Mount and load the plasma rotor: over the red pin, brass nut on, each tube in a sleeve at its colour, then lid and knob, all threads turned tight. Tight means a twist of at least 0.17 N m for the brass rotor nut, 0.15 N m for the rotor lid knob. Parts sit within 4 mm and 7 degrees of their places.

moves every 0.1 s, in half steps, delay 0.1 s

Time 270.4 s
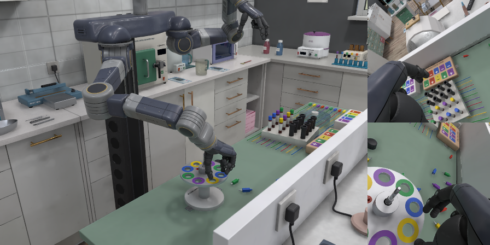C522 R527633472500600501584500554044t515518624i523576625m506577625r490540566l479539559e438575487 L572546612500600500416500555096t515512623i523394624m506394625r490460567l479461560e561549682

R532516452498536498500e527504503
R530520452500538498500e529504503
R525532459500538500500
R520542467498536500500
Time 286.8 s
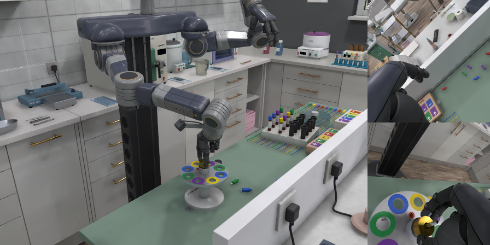C522 R515630490500600500497500600023t514527624i524565625m506565624r490540563l479540557e454570499 L574547571500600500440500580096t515512623i523394624m506394625r490460567l479461560e586549640

R494500501500582500500r500500497l501500498
R494500501500596500500l500500498
R496500500500600498500i498477491r500500497l500500498e388522492
R498500500498600498500
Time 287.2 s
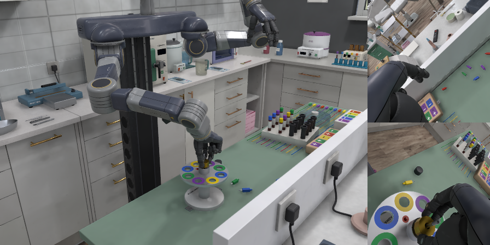C522 R515630490500600500562500579022t513528624i522566625m504564624r490540560l479540554e431574495 L573546571500600500440500580096t515512623i523394624m506394625r490460567l479461560e586549640

R498502500498600500500r500501497l500501498e408500503
R496500500500594498500
R496500500500582498500e446474503
R498500500500574500500r500501498l500501498
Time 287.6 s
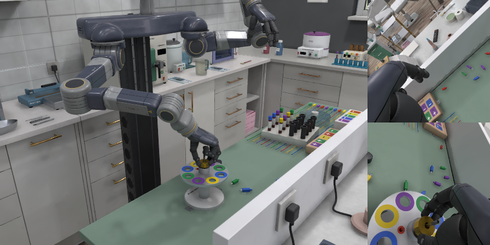C522 R515630490500600500598500520022t513528624i523566625m504564624r490541558l478541552e414571496 L573546571500600500440500580096t515512623i523394624m506394625r490460567l479461560e586549640

R498500500500568500500e486470498
R496502500498566500500
R496502500498566500500m501482492r500502499
R496502500500568500500
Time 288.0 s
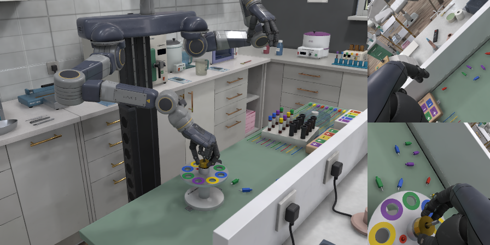C522 R515630490500600500595500469022t513528624i523566625m504564624r490542556l478542551e412565495 L574546571500600500440500580096t515512623i523394624m506394625r490460567l479461560e586549640

R496502500500574500500
R496502500500580500500e548524496
R498500500500590502500
R498500500500598502500e589526499
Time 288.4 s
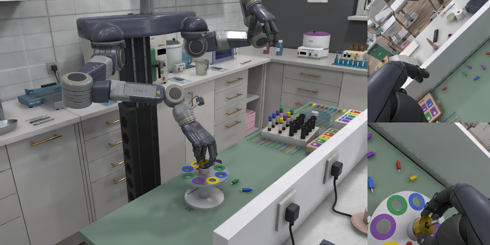C522 R515630490500600500560500420022t513528624i524566625m504564624r490543555l478542551e422570494 L573546571500600500440500580096t515512623i523394624m506394625r490460567l479461560e586549640

R498500500500600500500
R496500500500600500500e598522512
R496500500500602500500
R496500500500598502500t506533487i497481493m501485494
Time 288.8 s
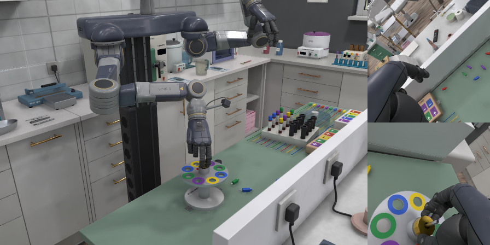C522 R515630490501600500487500401022t514528624i524565625m504564624r490543555l478542551e442576497 L574546571500600500440500580096t515512623i523394624m506394625r490460567l479461560e586549640

R496500500500578502500t502513497i499493498m501494498e569510522
R496500500500556500500t500499500i500501500m500501500e550486512
R496500502500530500500t499498500i500502500m499502500
Rt500498500i500503500m499503500
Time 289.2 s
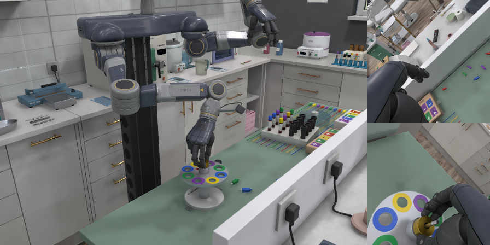C522 R515630490500600500446500416027t513525624i523567625m505566625r490543555l478542551e453576500 L574547571500600500440500580096t515512623i523394624m506394625r490460567l479461560e586549640

Rt500497500i500504500m499503500
R496500500t501491500i500509500m501508500r500499502l500499501
Rt501493500i500506500r500498506l501498505
Rt501496500m502505500r500498504l500498504
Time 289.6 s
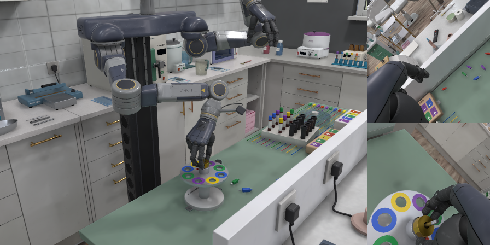C522 R515631490500600500446500416041t514518624i523575625m505573625r490542558l478541552e454576500 L573546571500600500440500580096t515512623i523394624m506394625r490460567l479461560e586549640

Rr500498506l501498506
R498500498r500499505
Rl501499504
R496498500
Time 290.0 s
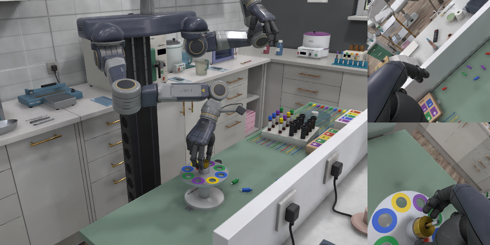C522 R515631490500600500446500416042t515518624i523575625m506575625r490540564l479539558e453576500 L574546571500600500440500580096t515512623i523394624m506394625r490460567l479461560e586549640

Rr500500502l500500501
hold
R498498500500488500500
R498500500500464500500e474484487
R496500500500440498500
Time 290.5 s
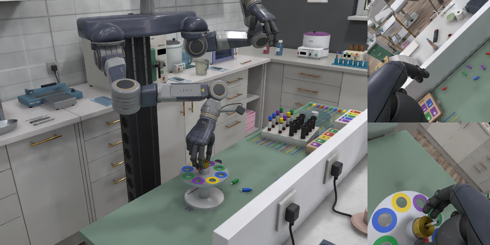C522 R515631490500600500452500412042t515518624i523575625m506575625r490540566l479539559e451574499 L574547571500600500440500580096t515512623i523394624m506394625r490460567l479461560e586549640

R496498500500418498500
R496498500500404500500m500501500e417474478
R496500500500400500500
R498498500500400500500e406474489
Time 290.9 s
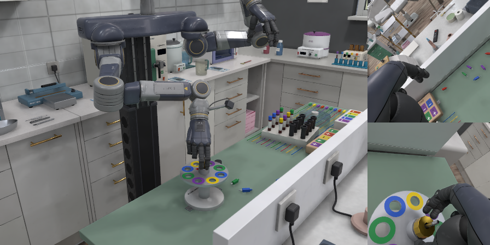C522 R515631490500600500515500401043t515518624i523575625m506575625r490540566l479539559e433569494 L573546571500600500440500580096t515512623i523394624m506394625r490460567l479461560e586549640

R498498500500402500500
R498498500502406498500e422470502
R498500500502416498500e448458502
R498498500500426500500
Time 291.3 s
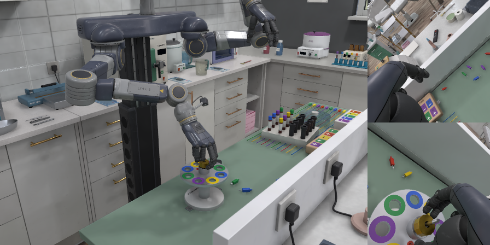C522 R515631490499600500578501437043t515518624i523575625m506576625r490540566l479539559e417562494 L573546571500600500440500580096t515512623i523394624m506394625r490460567l479461560e586549640

R498498500500434500500e482470502 Le500500498
R500498498502438498500
R500496498500440498500
R500498500500440500500
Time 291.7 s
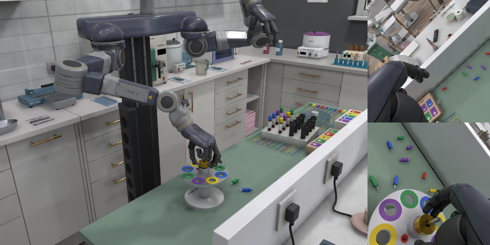C522 R515631490500600500598500483043t515518624i523575625m506576625r490540566l479539559e413560495 L573546571500600500440500580096t515512623i523394624m506394625r490460567l479461560e586549640

R498498502500434500500e509570505
R499498504500428500500
R498500502500422500500
R498500502500412500500
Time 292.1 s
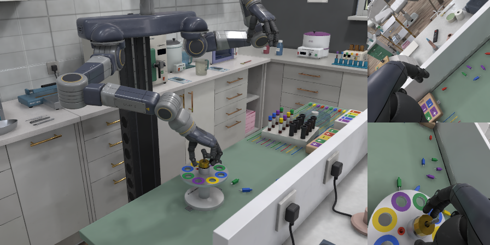C522 R515631490499600500594501534043t515518624i523575625m506576625r490540566l479539559e418572495 L573546571500600500440500580096t515512623i523394624m506394625r490460567l479461560e586549640

R498500502500402500500
R498500502500398500500e607494501
R498498502500398500500
R498498502498400500500e625474515
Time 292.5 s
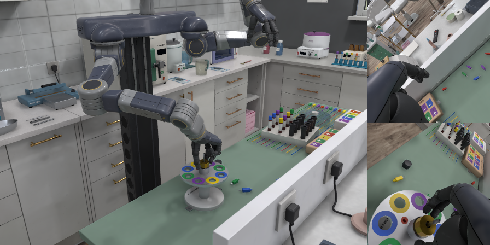C522 R515631490500600500547500588043t515518624i523575625m506576625r490540566l479539559e440573496 L573546571500600500440500580096t515512623i523394624m506394625r490460567l479461560e586549640

R498498502498410500500t500505500i500495500m500496500
R498496500498432500500
R496498500498458502500t500505500i500495500m500496500
R494498501498482502500t500504500i500495500m500496500
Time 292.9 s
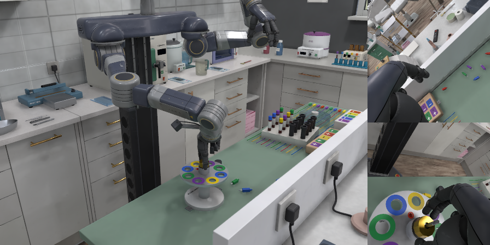C522 R515631490500600500489500599035t515522624i523571625m506572625r490540566l479539559e457569500 L574547571500600500440500580096t515512623i523394624m506394625r490460567l479461560e586549640

Rt500504500i500495500m500496500
Rt500504500i500495500m500496500
R496500500t500499500i500495500m500496500
R496500500500512500500i500499500m500496500
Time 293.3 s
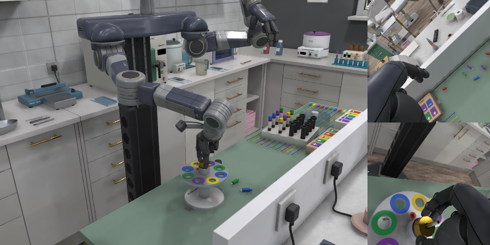C522 R515630490500600500484500599028t514525624i524567626m506568625r490540566l479539559e458569500 L573546571500600500440500580096t515512623i523394624m506394625r490460567l479461560e586549640

R496500500500536500500t501507499i500496499m500498500
R496502499500562498500t503524493i498488496m500491496r500500498l500501498e431512478
R496502499500584498500t505538485i497481493m500484492r500500497l501500497
R496500499500596500500t506541481i497478491m499481491l501501497e393516481
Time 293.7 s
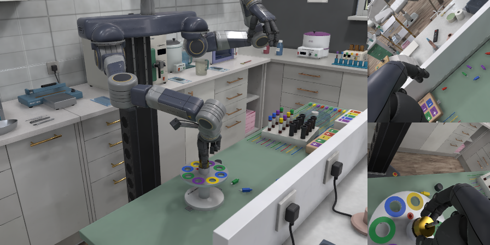C522 R515631490500600500519500598024t514527624i524566626m506566625r490540565l478539558e443572496 L574546571500600500440500580096t515512623i523394624m506394625r490460567l479461560e586549640

R496500500500600500500i497477491m499481491r500500497l501501497
R496500500500588498500r500500497
R496498500500562498500l500500498e436504502
R498498500500542500500r500500497l500500498
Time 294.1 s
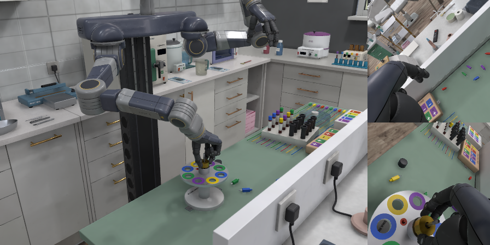C522 R515631490500600500577500564023t513528624i525565625m506566625r491540561l479540555e424574495 L573546571500600500440500580096t515512623i523394624m506394625r490460567l479461560e586549640

R498500500500534500500
R496500500498532498500t507537484i496478492m499482492r500500497l500501498
R496500500498532500500t505530489i497482494m500485494r499501497l500501498e474490501
R498500500500540500500e476478499
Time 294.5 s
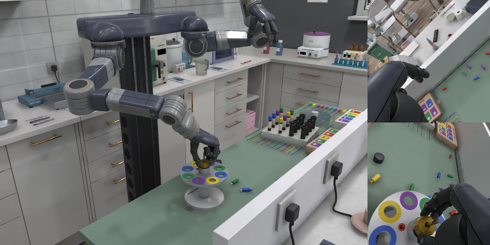C522 R515631490500600500591500542023t514528624i524566626m505566625r491540558l479541553e417573496 L573546571500600500440500580096t515512623i523394624m506394625r490460567l479461560e586549640

R498500500500554500500t506534486i497479492m500484493l500501499e475446495
R498500500498562500500t506538483i496477491m499482492r500502499l500501499e493398491 Le500500500
R498500498498562500500t507540481m499481491e513380492
R496500499500556500500
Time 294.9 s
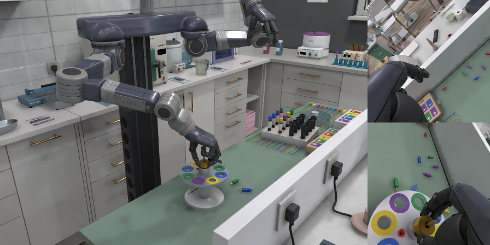C522 R515631490500600499600500502023t514528624i525565625m506566625r490542556l478542551e415554494 L573546571500600500440500580096t515512623i523394624m506394625r490460567l479461560e586549641

R496500499500552500500
R496500500500550500500
R496500500500546500500t506538483
R498500500500536500500t505531488i496481493m499485494r500501499
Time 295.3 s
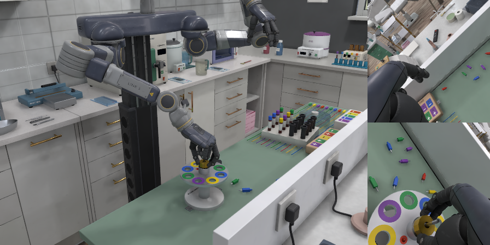C522 R515631490500600500593500464023t514528624i525565625m507566625r490542556l478542551e420544494 L574547571500600500440500580096t515512623i523394624m506394625r490460567l479461560e586549641

R498500500500528500500t505532487i496480493
R496500499500524500500t506536484i495478492m498483492
R498500498500522500500t505531488i496481493m499485494e510508499
R498500498500524500500t505532487i496480492m499485493
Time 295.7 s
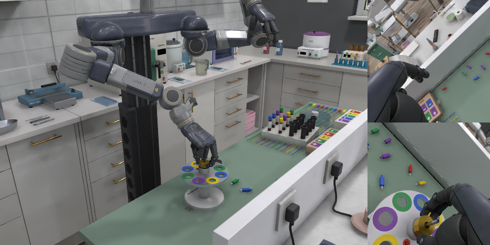C522 R515631490500600500583500445023t515528624i524566626m506565625r490543555l478542551e422547494 L574546571500600500440500580096t515512623i523394624m506394625r490460567l479461560e586549641

R498500498500524500500t504536484i497478491m500484493
R498500498500522500500t504537484
R496498499500524500500e520504500
R498500500500526500500t504540481i497476491m499482492
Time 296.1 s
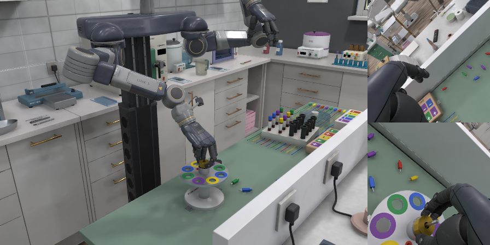C522 R515631490500600500572500431023t516527624i523566625m506565625r490543555l478542551e424549494 L573546571500600500440500580096t515512623i523394624m506394625r490460567l479461560e586549640

R498500498500530500500
R496500499500532500500
R498500498498534500500
R498500498498534500500e532506500
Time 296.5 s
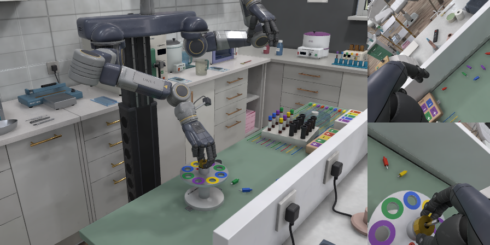C522 R515631490500600500554500416023t516527624i525565625m505564625r490543555l478542551e429552493 L574546571500600500440500580096t515512623i523394624m506394625r490460567l479461560e586549640

R498500498500534500500
R498500498500554500500e551512504
R498500498500580500500
R498500498500596500500e587528516
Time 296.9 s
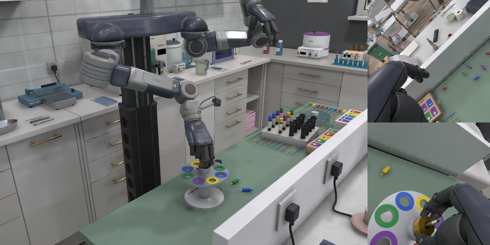C522 R515631490501600500519500402023t515527624i524565625m505564625r490543555l478542551e441555494 L573546571500600500440500580096t515512623i523394624m506394625r490460567l479461560e586549640

R498500498500600500500t503537485i496479492m500485493
R496500499500584502500t501518495i498491497m500493497e565526520
R496500500500560502500t501500500i500501500m499500500
R496500500500534500500t501499500i501502500m500502500
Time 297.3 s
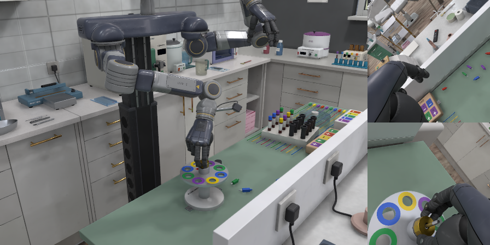C522 R515631490500600500455500411024t514526624i524565625m505565625r490543555l478542551e455560498 L574547571500600500440500580096t515512623i523394624m506394625r490460567l479461560e586549640

R494500501500514500500t501498500i501503500m500503500
Rt501498500i500504500m500504500
Rt501493499i500509500m500509500r500499502l500499501
Rm501507500r500498506l501498505
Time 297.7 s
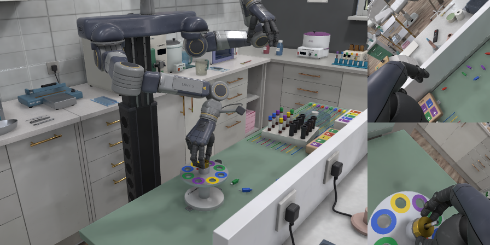C522 R515631490500600499445499416032t515522624i524569625m505569625r490543555l478542551e456561499 L573546571500600500440500580096t515512623i523394624m506394625r490460567l479461560e586549640

Rt500496500r500498504l500498504
Ri499501500r500499507l501498504
R498498502t500501501r500499505l500499504
hold
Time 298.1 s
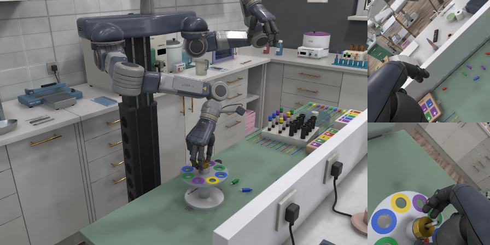C522 R515631490500600500445499416043t515517624i524575625m506575625r490541562l479539556e456561499 L574546571500600500440500580096t515512623i523394624m506394625r490460567l479461560e586549640

Rr500500502l500500503
Rt500501500
R498500500r500500501
hold
Re494534501
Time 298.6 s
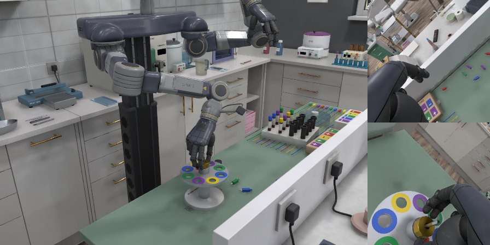C522 R515631490500600500445499416042t515518625i523575625m506575625r490540566l478539559e456561499 L574546571500600500440500580096t515512623i523394624m506394625r490460567l479461560e586549640

Re490564503
Re489570507
Re489568511
Re494568517
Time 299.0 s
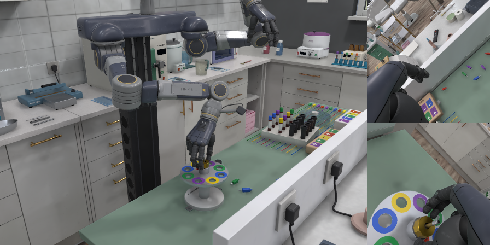C522 R515631490500600500445500416042t515518625i523575625m506575625r490540566l478539559e454575500 L574546571500600500440500580096t515512623i523394624m506394625r490460567l479461560e586549640

R498500502e496560519
Re500542516
hold
hold
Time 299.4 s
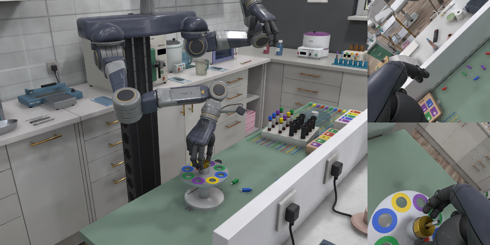C522 R515631490500600500445500416042t515518625i523575625m506575625r490540566l478539559e453585503 L574546571500600500440500580096t515512623i523394624m506394625r490460567l479461560e586549640

hold
R496498500500474500500
R496498500500446500500
R496500500500424500500
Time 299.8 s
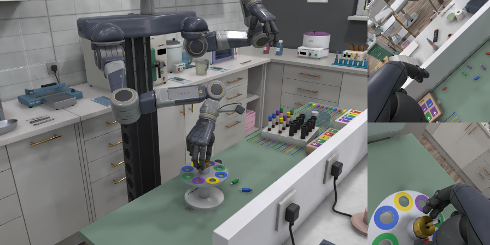C522 R515631490499600500463499407042t515518625i523575625m506575625r490540566l478539559e449584501 L574547571500600500440500580096t515512623i523394624m506394625r490460567l479461560e586549640

R496500500502408500500e414486474
R496498500502400500500
R496498500500400498500e399476484
R498498500500400498500
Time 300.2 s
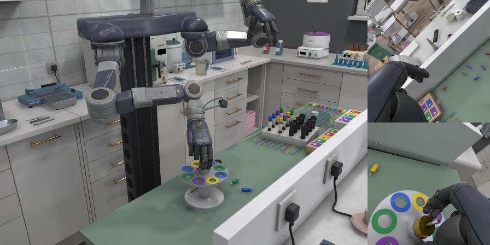C522 R515631490500600500536500407042t515518625i523575625m506575625r490540566l478539559e428580497 L573546571500600500440500580096t515512623i523394624m506394625r490460567l479461560e586549640

R498498500502402500500
R498500500502408500500e432472500
R498500500502416500500e453454496
R498498500502424498500
